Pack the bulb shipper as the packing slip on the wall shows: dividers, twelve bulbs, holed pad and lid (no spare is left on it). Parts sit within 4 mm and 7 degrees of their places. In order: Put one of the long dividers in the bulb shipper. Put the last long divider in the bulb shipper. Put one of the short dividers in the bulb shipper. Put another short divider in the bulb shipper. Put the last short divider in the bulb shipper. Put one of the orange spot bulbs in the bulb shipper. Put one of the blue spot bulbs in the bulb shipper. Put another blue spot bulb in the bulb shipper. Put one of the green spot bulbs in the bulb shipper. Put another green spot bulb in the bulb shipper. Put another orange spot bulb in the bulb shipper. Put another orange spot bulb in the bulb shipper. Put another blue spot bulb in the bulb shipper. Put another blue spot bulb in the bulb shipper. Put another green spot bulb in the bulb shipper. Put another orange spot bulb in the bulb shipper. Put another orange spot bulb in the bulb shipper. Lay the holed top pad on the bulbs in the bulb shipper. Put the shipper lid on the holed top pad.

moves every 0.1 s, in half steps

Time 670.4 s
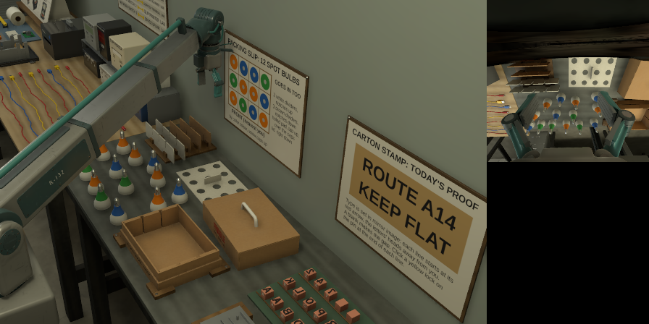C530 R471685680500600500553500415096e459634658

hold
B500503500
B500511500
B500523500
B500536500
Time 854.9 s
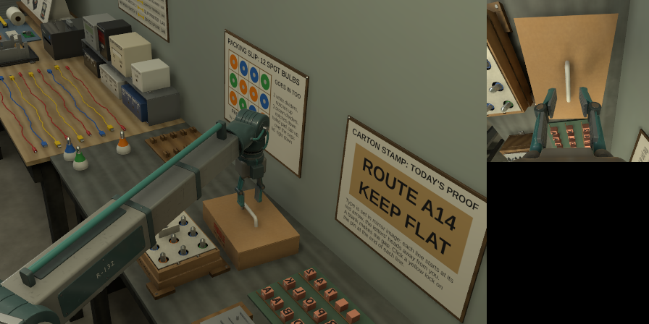C530 R503723582500600500590500543040e489666562

R502564500
R500554500
R500540500500500500460
R500524500
R500514500
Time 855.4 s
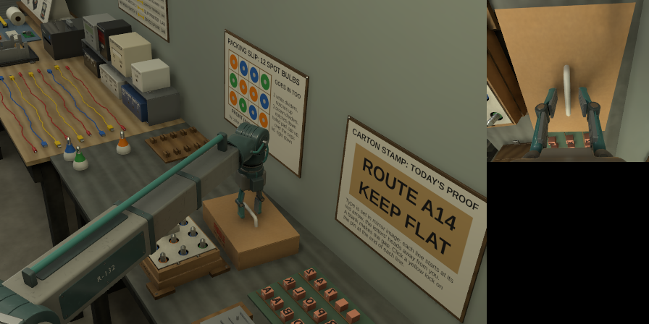C530 R503731582500600500590500543034e489675562

hold
R500504500
hold
hold
hold
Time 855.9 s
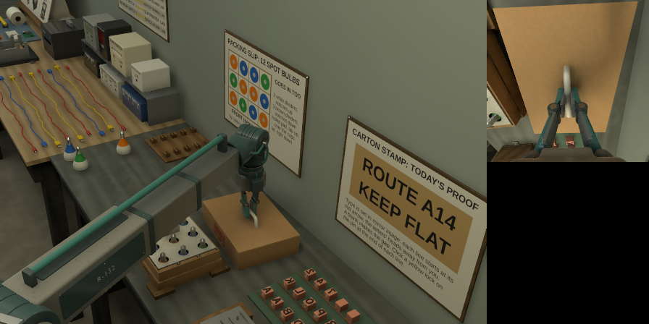C530 R503732582500600500590500543008e489676562

R500490500
R500474500
R500444500
R500414500
R500386500
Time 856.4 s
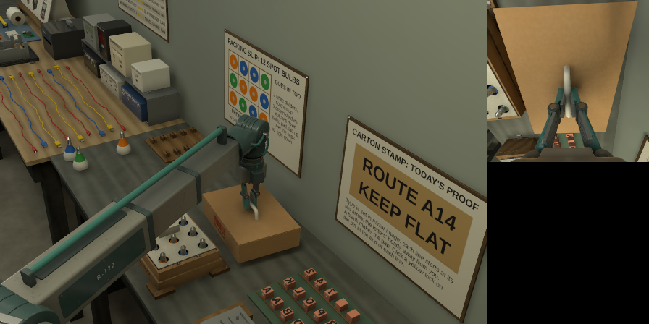C530 R503723582500600500590500543008e489670562

R494372497
R461392483500498500500
R423424468500496500500
R387460455500494500500
R370482449500492500500
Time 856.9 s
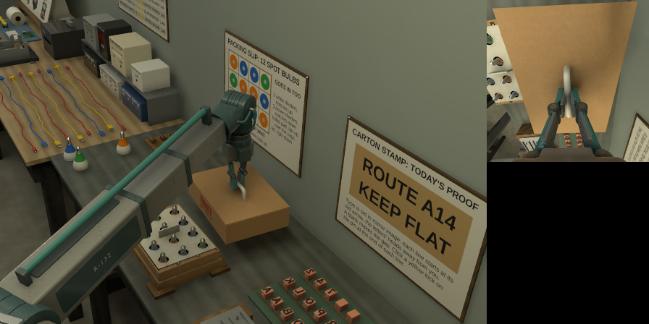C530 R492706578500600500589500545008e481654558

R366496445500492500500
R364502446500490500500
R361504444500490500500
R364504446500492502500
R372504448500492502500
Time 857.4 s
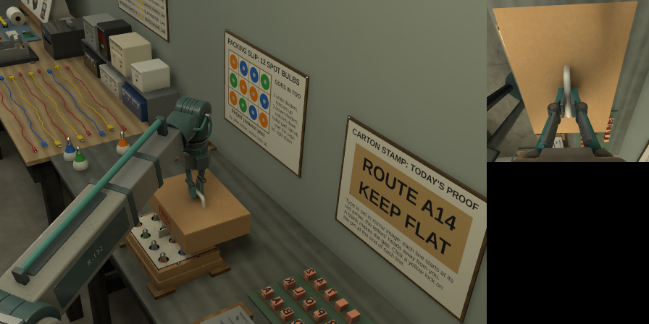C530 R465706567501600500587499550008e457654546

R385504453
R410502464500494500500
R436502474
R464500485
hold
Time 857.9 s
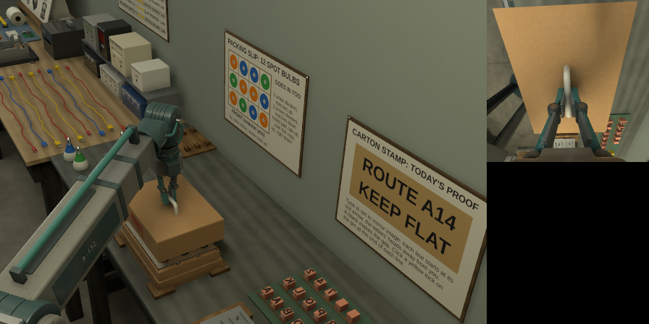C530 R450707561501600500585499553008e441655538

hold
R498500500
hold
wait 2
R500508500
R500516500
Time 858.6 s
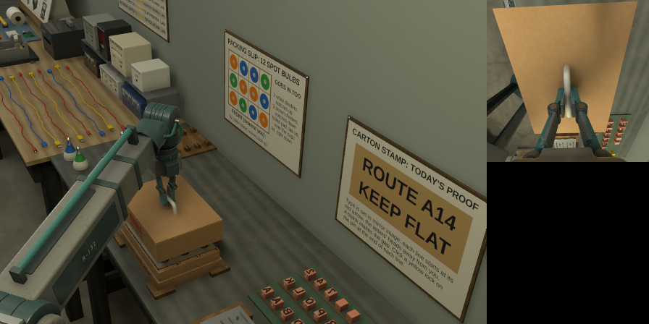C530 R450707561501600500585499553008e441655538

R500528500
R498534500
R498538500
R498538500
R500540500
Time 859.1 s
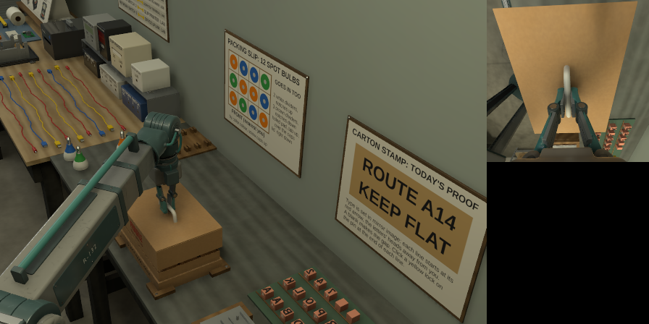C530 R449714561501600500585499553008e441660538

R500540500
R500540500
R500538500
R500536500
R500530500
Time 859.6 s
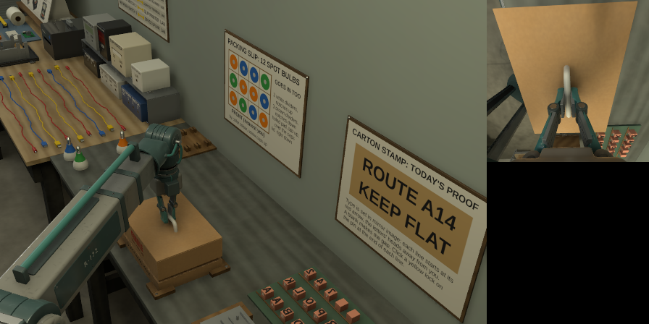C530 R449722561501600500585499553008e441667538

R500520500
hold
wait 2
R500504500500500500528
hold
hold
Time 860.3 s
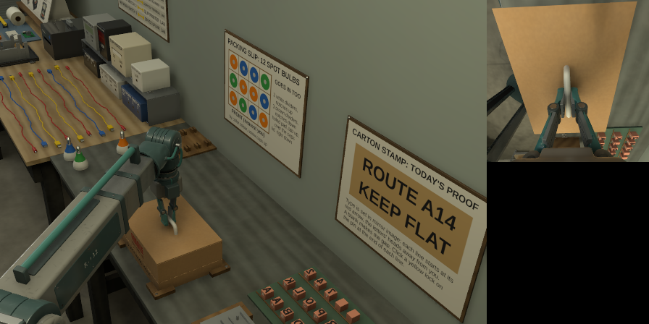C530 R449724561501600500585499553010e441669538

hold
hold
hold
R500494500
R500486500
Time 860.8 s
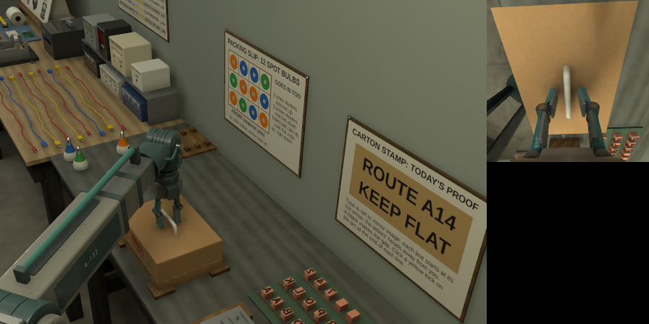C530 R449724561501600500585499553037e441669538

R500468498500500500540
R500446500500500500540
R500426500500500500540
R500414500500500500540
R500422500498500500540
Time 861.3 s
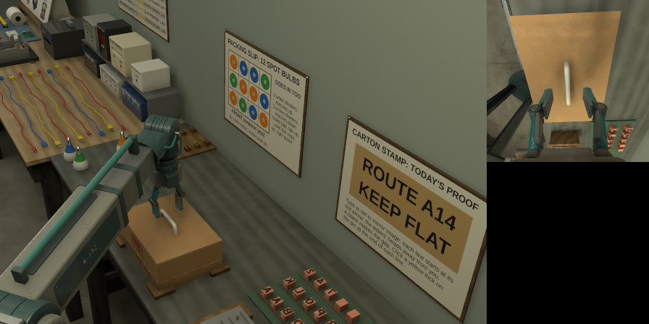C530 R449713561501600501585499553060e441660538

R500438500498500500537
R500460500
hold
hold
hold
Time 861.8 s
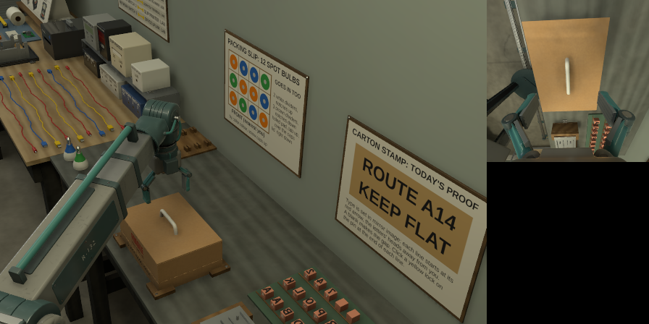C530 R449705561501600500585500553096e441653538

hold
hold
hold
hold
hold
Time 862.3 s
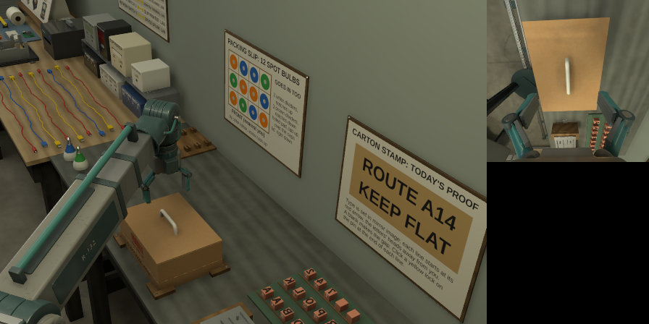C530 R449705561500600500585500553096e441653538

hold
hold
hold
hold
hold
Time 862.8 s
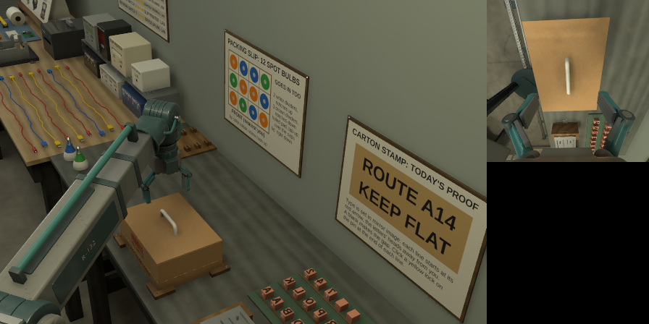C530 R449705561500600500585500553096e441653538

done
